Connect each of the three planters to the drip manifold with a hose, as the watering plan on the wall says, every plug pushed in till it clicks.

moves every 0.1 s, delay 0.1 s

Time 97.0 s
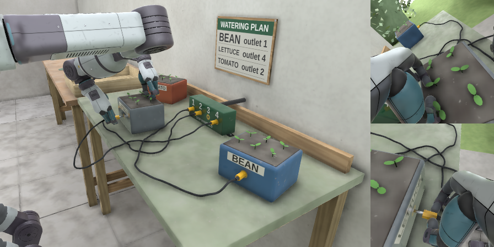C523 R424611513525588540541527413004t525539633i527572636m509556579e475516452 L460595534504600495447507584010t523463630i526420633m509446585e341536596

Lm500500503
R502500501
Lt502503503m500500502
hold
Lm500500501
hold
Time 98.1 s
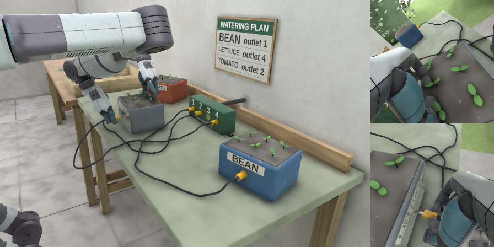C523 R424611513526588540541527413004t525540633i527572635m509556579e475516452 L460595534504600495447506584011t522464630i526419633m509446590e341536596

R503500502499499501500t502517492i503483491 L493510496
R505500503499498501500t503519491i504481490 L492510496
R508499505t503521489i501479487 L493510496
R509499507t504522488i501476484
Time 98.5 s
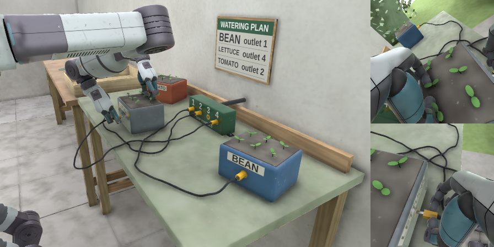C523 R426611514524589539542527413002t524541632i529572636m509556579e476516451 L459595534504600494446507584011t521463630i526418633m509446590e340536596

R509499507500499500500i504477486 Lt503503503i500500502
R511500508t506522489 Lt503504503i499498502
R513500509t504522490i505477486 Lt504503503i500500502
R512500509
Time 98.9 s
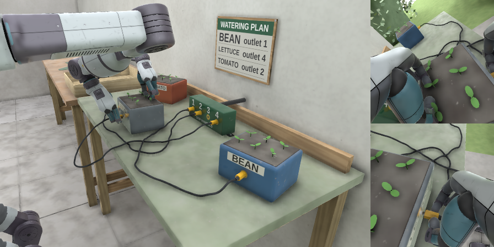C523 R428611516524589540543527414002t523542632i527572635m509556579e476515450 L459595534504600494446508584010t520463630i526419634m509446590e340536596

R508500507
hold
hold
hold
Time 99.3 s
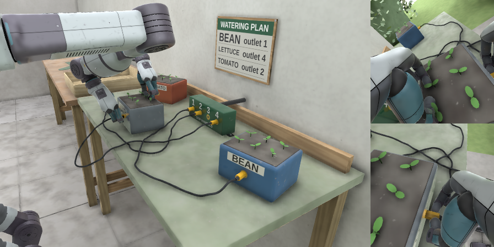C523 R429610516524589540542527414001t521542632i527572635m509556579e477515450 L459594534504600493446508584010t520463630i526419634m509446590e340536596

hold
R504501505t503511495i502487494 L499508499
R502501504t501500500i500499500 L503505501
R501501503t500499500i500499500 L503496502
Ri500499500 L502485502t502503502i499497501e501491501
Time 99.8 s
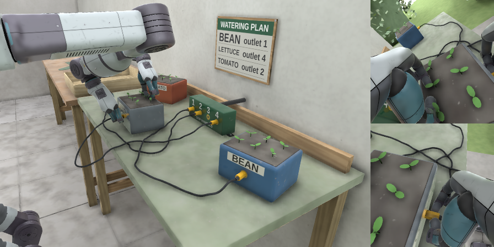C523 R429610516525588540542527414003t521541632i527574636m509556579e477515450 L460594534504600494447507584011t523464631i526419635m509446590e341536596

Rt500499500i500499499 L498471503m500500503e498486502
R499499502t500499500i500500499 L492460504t502502501i500498500e493482503
R498490501t501495501i500504499m500500501 L487456508t501501501i500499500e487481504
R498480500t502491500i499509498m500499506 L487456515500499500500t500501500e484482504
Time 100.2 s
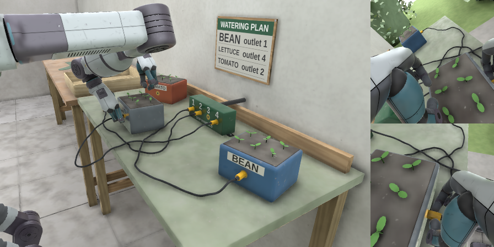C523 R430610517524589540543527414006t521540632i526576636m509556579e477515450 L458581535504600494447507584016t524467633i526417635m509446593e340531597

R497471499t502492501i499510498m500500507 L491465527500496500500e484486503
R495465499499499500500t502497501i499506500m500500507 L499476539500494501500e487491502
R493465502499495499500i500501501m500500507 L506488548499492501500e492496501
R490470507499490499500m500499506 L510498551500491500500e494497501
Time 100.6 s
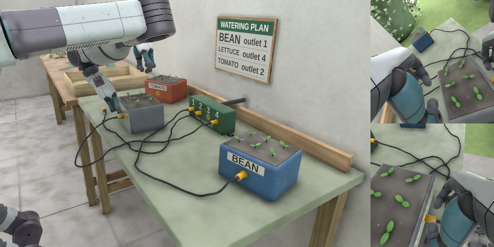C523 R428596517524589540544527414018t523532633i525586635m509555587e477507448 L456567549505600495441507581016t524468633i526416635m509446593e333525598

R489482512498485498500i500498500m500499505 L512503552500491500500
R488492514498483497500e490485512 L512502552500491500500
R488497515499482497500 L512502553501491500500
R489497515499481497500 L512502552501491500500
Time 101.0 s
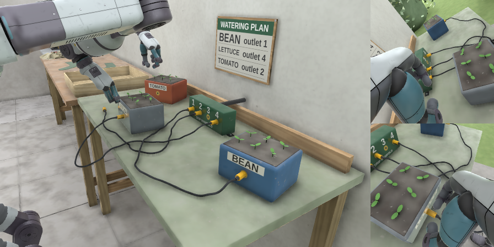C523 R423589522517589542563523426016t524532633i525584635m509554593e474500451 L461568571505600494431508572016t524468633i526416635m509446593e331525598

R489498515498481497500 L513503551501491500500
R490497516499481497500 L513503551501491500500e510498499
R489498516499481497500 L513503552501491500500e513496499
R489498516499482497500 L512501552501492500500
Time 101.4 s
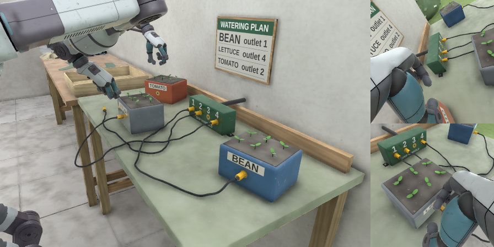C523 R418588529509590544583518446016t524532633i525584635m509554593e470495455 L466569594505600494422508562016t524468633i526416635m509446593e335525598

R489500515499482497500e498502504 L512502552501492500500
R490501516500481497500e503511502 L513502552502492499500
R491505516500481497500 L513502549502493500500
R492507516500481497500 L512502544501493500500
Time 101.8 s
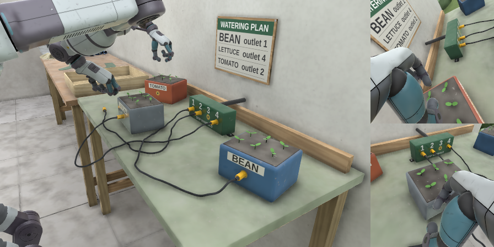C523 R413589536501590543595513471016t524532633i525584635m509554593e469496458 L471569617506600495415508553016t524468633i526416635m509446593e343525597

R492508517501481497500 L509501534501494500500
R492510517501482497500e507525497 L505501523502496500500
R492512517501482497500e511534495 L503500512
R494516517502481497500e510532494
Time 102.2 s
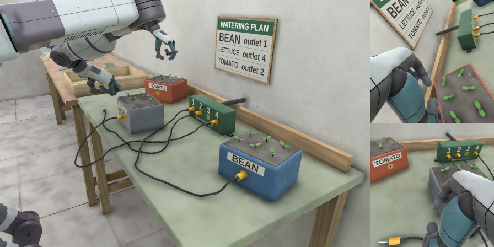C523 R409592543494591542600508499016t524532633i525584635m509554593e469500459 L474569630506600496412508546016t524468633i526416635m509446593e352524595

R494517517502481497500e506522496
R494515518502482497500
R493515517502482497500 L499500500
R494514515502484498500
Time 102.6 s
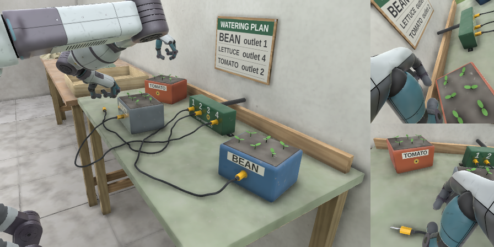C523 R406599551487591540596502527016t524532633i525584635m509554593e471508458 L475569630506600497412507547016t524468633i526416635m509446593e353524594

R496511512502488499500
R498508508501491499500
R499504504
hold
